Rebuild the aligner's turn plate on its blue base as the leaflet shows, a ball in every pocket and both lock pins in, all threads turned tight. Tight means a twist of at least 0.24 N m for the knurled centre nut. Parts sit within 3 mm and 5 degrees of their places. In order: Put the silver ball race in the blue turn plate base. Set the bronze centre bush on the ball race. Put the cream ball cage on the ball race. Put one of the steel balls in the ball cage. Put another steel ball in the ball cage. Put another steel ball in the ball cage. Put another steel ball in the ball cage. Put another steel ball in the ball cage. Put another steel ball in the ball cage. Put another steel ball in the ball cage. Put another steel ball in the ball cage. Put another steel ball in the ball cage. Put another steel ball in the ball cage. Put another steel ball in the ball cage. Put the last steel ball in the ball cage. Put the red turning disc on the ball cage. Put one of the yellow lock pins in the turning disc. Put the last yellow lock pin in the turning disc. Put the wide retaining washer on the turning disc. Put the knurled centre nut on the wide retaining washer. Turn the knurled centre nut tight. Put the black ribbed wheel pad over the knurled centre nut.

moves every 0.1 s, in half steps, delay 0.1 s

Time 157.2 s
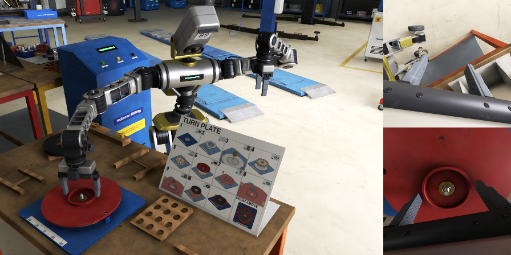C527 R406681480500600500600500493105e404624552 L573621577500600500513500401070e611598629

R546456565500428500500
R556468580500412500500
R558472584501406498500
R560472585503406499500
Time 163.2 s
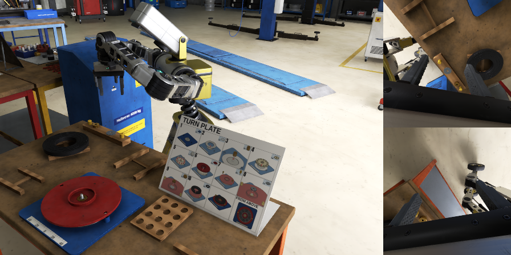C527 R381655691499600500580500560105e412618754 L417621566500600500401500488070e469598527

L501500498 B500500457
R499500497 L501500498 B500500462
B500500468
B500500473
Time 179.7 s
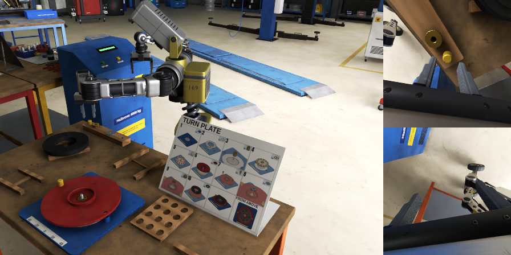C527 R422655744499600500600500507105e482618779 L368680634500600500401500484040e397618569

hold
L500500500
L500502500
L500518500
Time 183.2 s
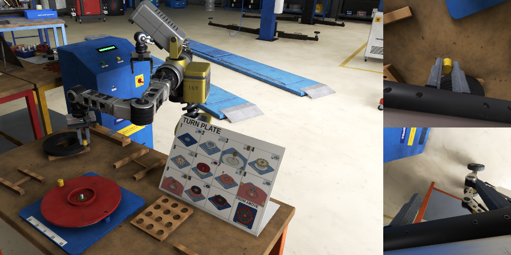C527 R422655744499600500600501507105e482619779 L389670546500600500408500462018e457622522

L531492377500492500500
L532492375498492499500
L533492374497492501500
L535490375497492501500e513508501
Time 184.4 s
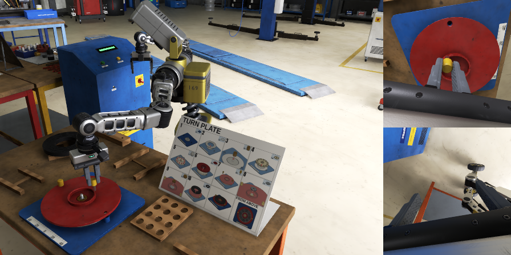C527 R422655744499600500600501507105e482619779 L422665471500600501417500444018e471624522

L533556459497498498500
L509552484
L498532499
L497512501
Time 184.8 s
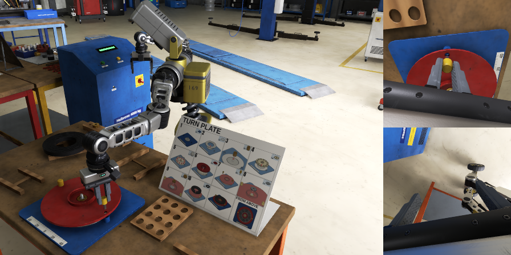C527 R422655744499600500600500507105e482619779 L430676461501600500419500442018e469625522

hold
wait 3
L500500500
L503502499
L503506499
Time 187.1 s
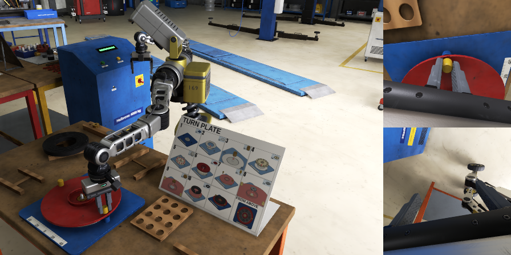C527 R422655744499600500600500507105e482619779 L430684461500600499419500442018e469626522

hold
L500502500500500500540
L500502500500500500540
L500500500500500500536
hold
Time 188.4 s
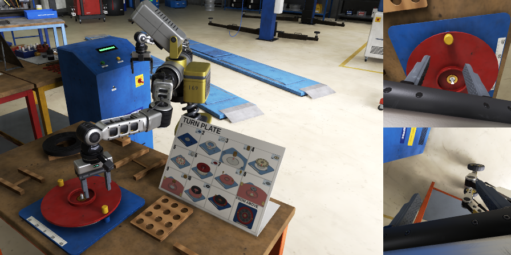C527 R422655744499600500600500507105e482619779 L422670470500600499419500442063e472623522

L413510591502500501500e482508499
L415510592
L412510593
L416512595
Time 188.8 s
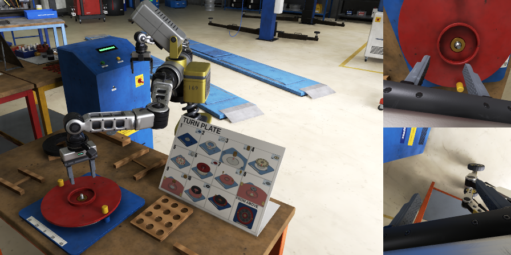C527 R422655744499600500600501507105e482619779 L403672490500600499419500442063e469624522

L421510598
L430510603
L437510607
L447510613
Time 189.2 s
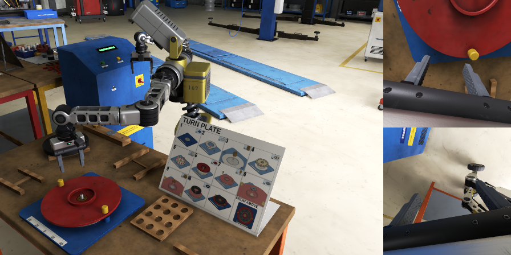C527 R422655744500600500600500507105e482619779 L387674511500600499419500442063e460622522

L460510618
L474510621
L486510621
L499510622
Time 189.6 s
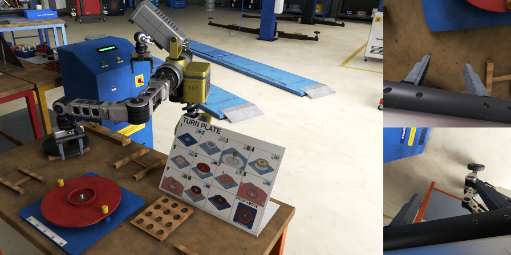C527 R422655744500600500600500507105e482619779 L380677537500600499419500442063e451621523

L512510624
L525510622
L533510620
L539510617
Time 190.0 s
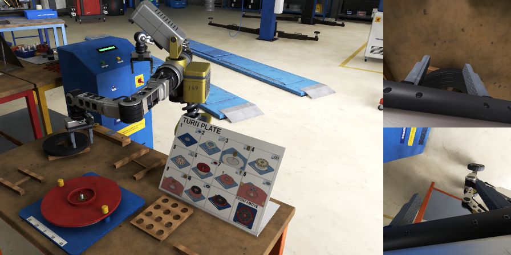C527 R422655744500600500600500507105e482619779 L383679563500600499419499442063e445621525

Re501500498 L542508616e453492517
Re501500498 L544508617e442488525
L542508616e432492535
L542510612e425498542
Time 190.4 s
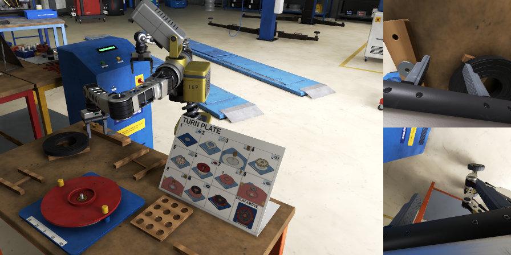C527 R422655744499600501600501507105e482619779 L394681592500600499419499442063e431620531

L538508602e425498547
L529506579e439496546
Re503496499 L520504550
L511502525
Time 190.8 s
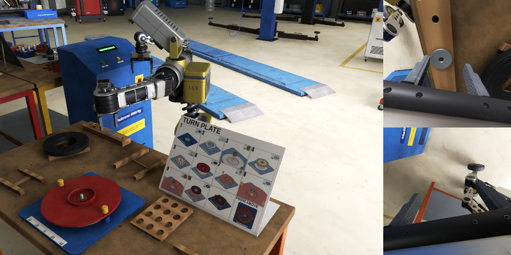C527 R422655744500600500600500507105e482619779 L400683609500600499419499442063e418619540

hold
hold
hold
hold
L497516501
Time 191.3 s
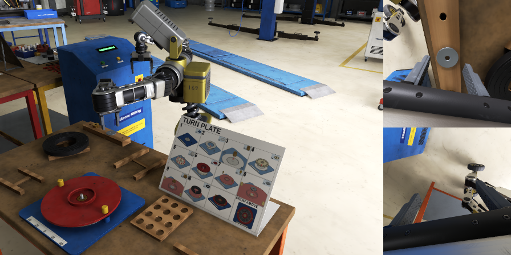C527 R422655744500600500600500507105e482619779 L401683610500600500419500442063e417618540

L497532501
L498536499
L500530500
L500518500
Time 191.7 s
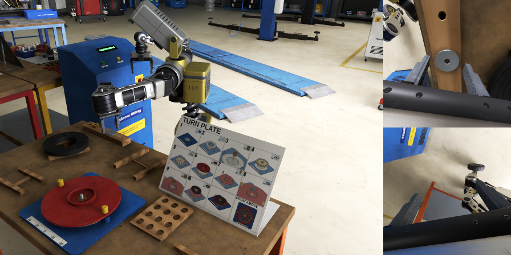C527 R422655744500600500600500507105e482619779 L400688610500600500419500442063e416620541

hold
hold
hold
hold
L500500500500500500460
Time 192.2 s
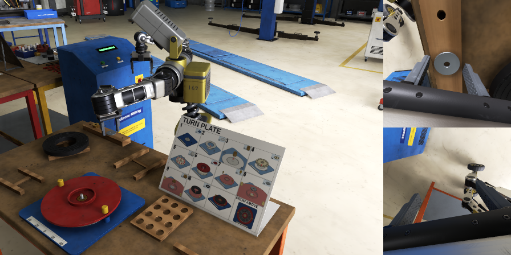C527 R422655744499600500600500507105e482619779 L400690610500600500419500442063e416621541

L500500500500500500460
L500500500500500500460
L500500500500500500490
L500498500500500500490
L500496500500500500490
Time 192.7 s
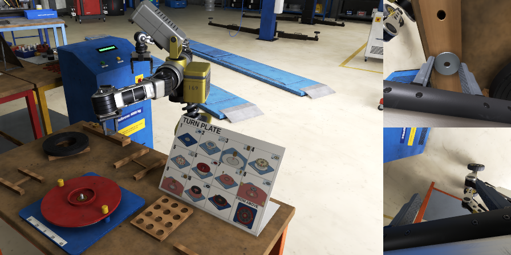C527 R422655744499600500600500507105e482619779 L400690610500600500419500442047e416621541

L499488497
L499472486
L498458464
L493466424
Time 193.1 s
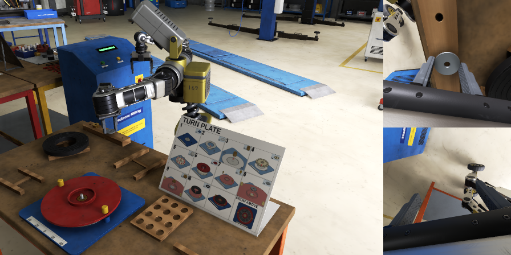C527 R422655744500600500600500507105e482619779 L400686608500600500419500442047e418620540

L487482389
L487490370
L486490368
L488490369
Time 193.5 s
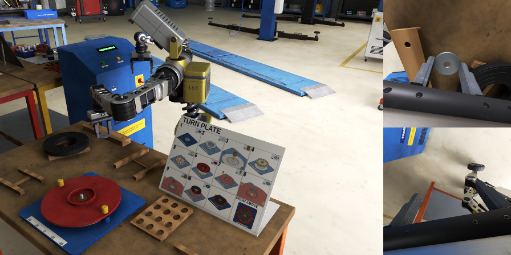C527 R422655744499600500600500507105e482619779 L398682584500600500419500442047e437621527

L488492369
L486492368
L486490368e558510496
L486490368e543512497
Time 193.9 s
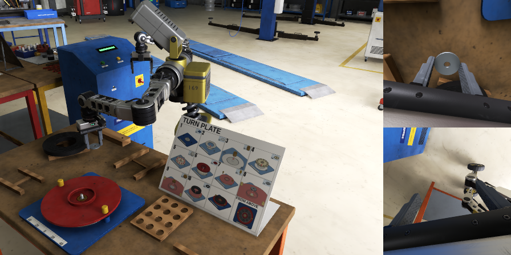C527 R422655744499600500600501507105e482619779 L394680556500600500419500442047e457622522

L486492368
L486492368
L488492369
L492490369
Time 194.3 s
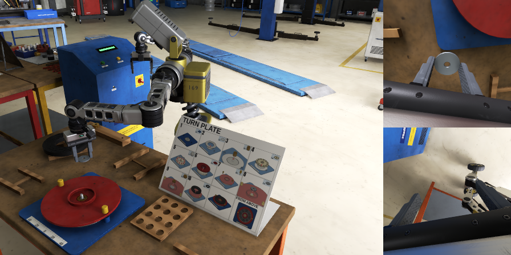C527 R422655744499600500600501507105e482618779 L392678527500600501419501442047e464623522

L501490369
L518490372e495502501
L536492376e502508501
L553492383
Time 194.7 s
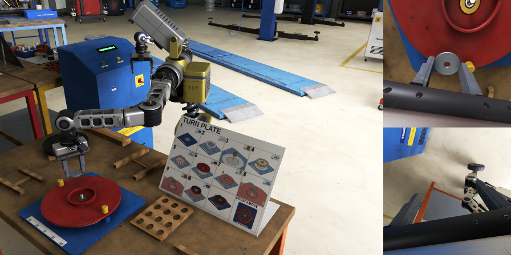C527 R422655744500600500600500507105e482619779 L394676499500600501419500442047e463623522

L558498395
L543516428
L522532462
L506526485
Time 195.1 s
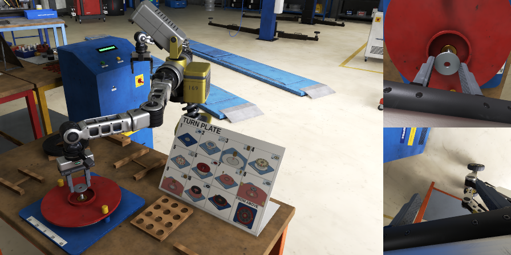C527 R422655744499600500600501507105e482619779 L405678480500600501419500442047e464623522

hold
L497502501
hold
hold
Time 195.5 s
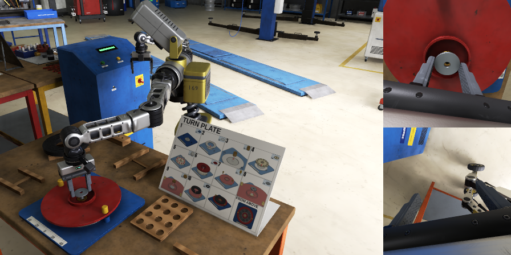C527 R422655744499600500600500507105e482619779 L405680479500600500419500442047e463623522

hold
L500500500
L500502500
L500506500
L500508500
L500510500
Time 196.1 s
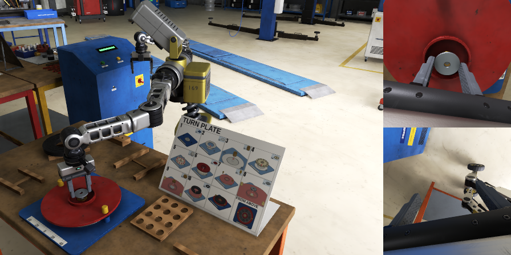C527 R422655744499600500600500507105e482619779 L405681479500600500419500442047e463623522

L500510500
L500512500
L500512500
L500510500
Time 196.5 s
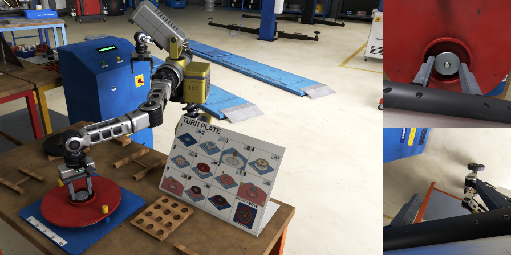C527 R422655744499600500600500507105e482619779 L405684479500600500419500442047e463623522

L500510500
hold
L500502500
hold
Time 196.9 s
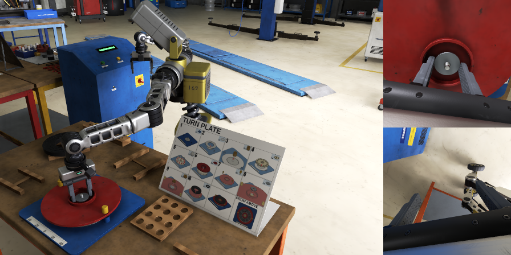C527 R422655744499600500600500507105e482619779 L405685479500600500419500442047e463623522

hold
L500500500500500500510
L500500500500500500507
hold
hold
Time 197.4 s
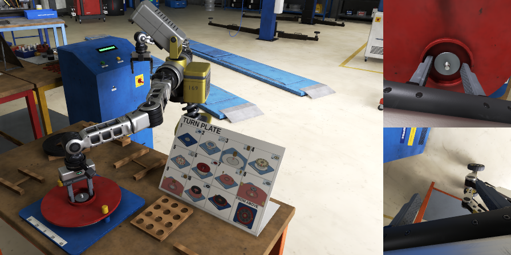C527 R422655744499600500600500507105e482619779 L405685479500600500419500442054e463623522

L500494500
L500478500
L496464511
L486458536500502500500
L474464566500504500500e512506500
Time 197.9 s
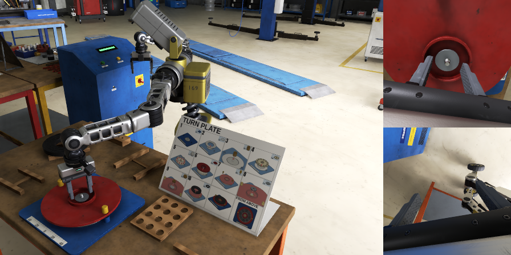C527 R422655744499600500600500507105e482619779 L405681480500600500419500442054e464623522

L462482596500504500500e507510500
L451500615500504500500
L448506623500506500500
L451506626
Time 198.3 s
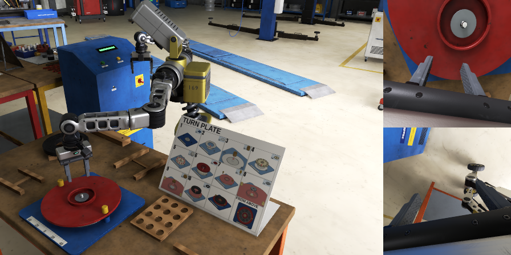C527 R422655744499600500600501507105e482618779 L397676499500600499417499444054e466624522

L451506626503504499500
L454506626503506499500
L458506626502506501500
L463506626502506501500
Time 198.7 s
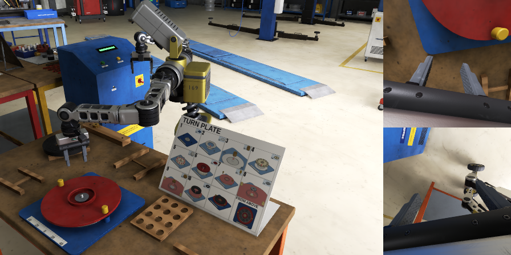C527 R422655744500600500600500507105e482618779 L387678526500600499415500448054e459622522

L466504628502506501500
L472504629500506500500
L477504629500504500500
L483506631503504499500
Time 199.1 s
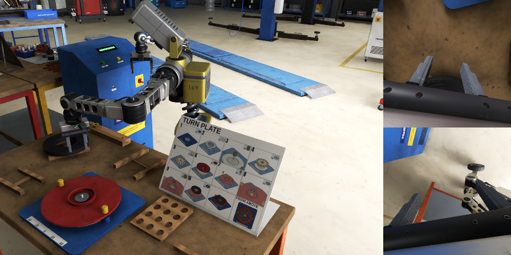C527 R422655744500600500600500507105e482618779 L379679557500600499412499452054e442621526

Re501500498 L486506633503506499500e420488535
L491506633500506500500e419486541
L495504630500506500500e415488553
L499504631
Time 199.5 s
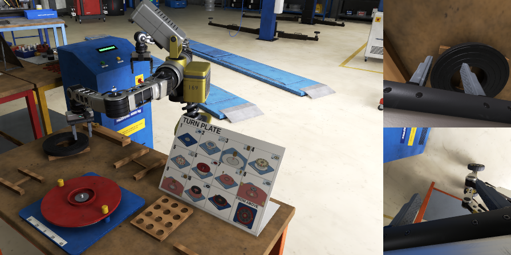C527 R422655744499600501600501507105e482619779 L377680582500600499411500455054e428619532

L501504632502504501500
L502506630502506501500
L500504625502506501500
L500502604500504500500e443496576
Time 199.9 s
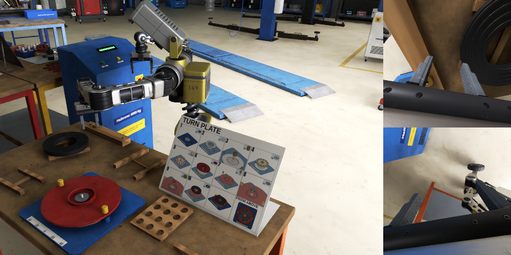C527 R422655744499600500600500507105e482619779 L377681610500600500409500458054e410618547

L500502572e462492559
L500502541502502501500
L500502516
hold
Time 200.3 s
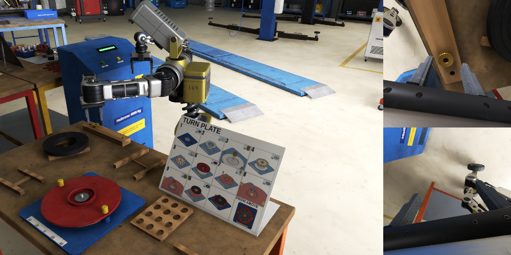C527 R422655744500600500600500507105e482619779 L377682627500600499408500460054e401617560

hold
hold
hold
L500516500
L500532500
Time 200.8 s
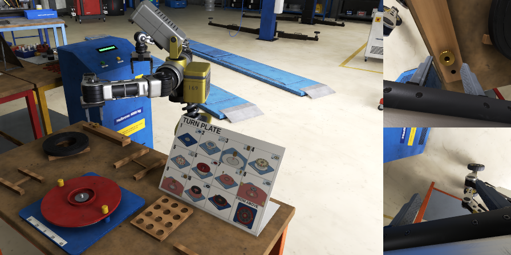C527 R422655744499600500600501507105e482619779 L377682627500600500408500460054e401618560

L500538500
L500532500
L503520499
hold
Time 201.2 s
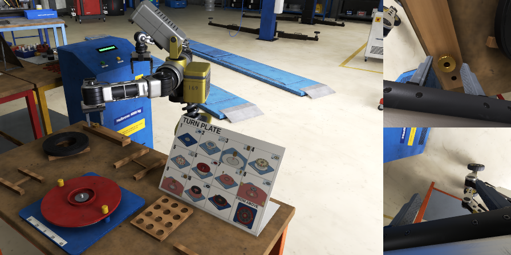C527 R422655744499600500600500507105e482619779 L377689627500600500408500460054e401621560

L500500500
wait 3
L500500500500500500460
L500500500500500500460
L500500500500500500460
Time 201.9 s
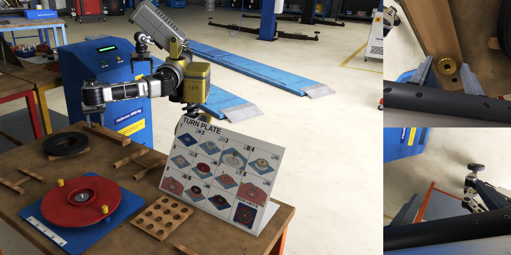C527 R422655744499600500600500507105e482619779 L377689627500600500408500460051e401621560

L500500500500500500490
L500498500500500500490
L500494500500500500490
L500480493500494500500
L500462479500482500500
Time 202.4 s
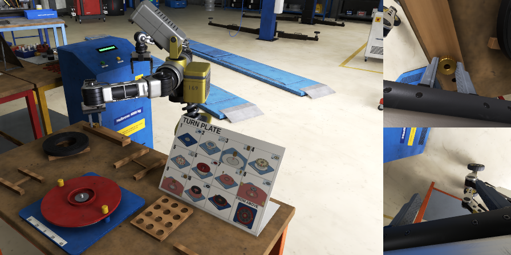C527 R422655744500600500600500507105e482619779 L377689627500600500408500460032e401620560

L500460452500460500500
L499474417500434500500
L499488393500414500500
L499492384501408498500
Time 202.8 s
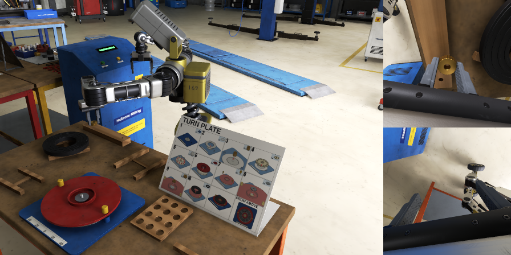C527 R422655744499600500600500507105e482619779 L377682614499600500429500429032e410619547

L499492384500406500500
L500494387498406499500
L502494388498408499500
L503494386498408499500
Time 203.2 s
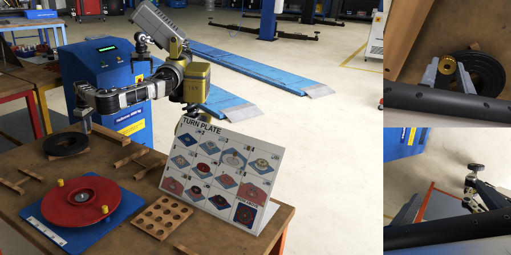C527 R422655744499600500600501507105e482619779 L377681592500600500484500401032e422619536

L505492386500406500500
L507492387500406500500
L512494387498408499500
L515494389498408499500
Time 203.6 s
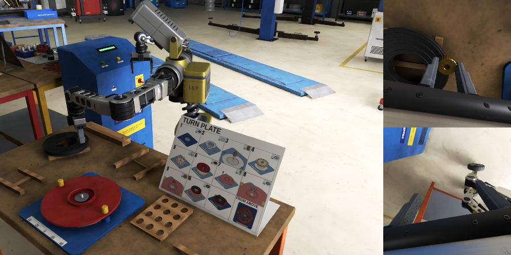C527 R422655744499600500600501507105e482619779 L378679568500600500551500414032e438621527

L519492391500406500500
L523492391500406500500
L528492391498408499500
Re499500502 L529494392498408499500e549512491
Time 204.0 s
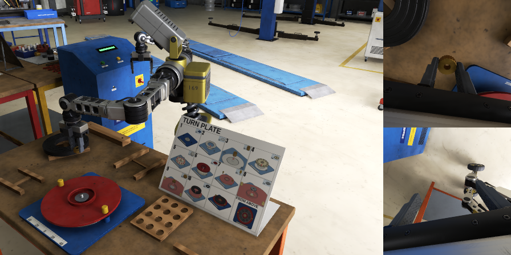C527 R422655744499600500600501507105e482619779 L382678544500600501595500468032e451621523

L532492392500406500500
L536492392500406500500
L540492394498408499500
L542494395498408499500e530506501
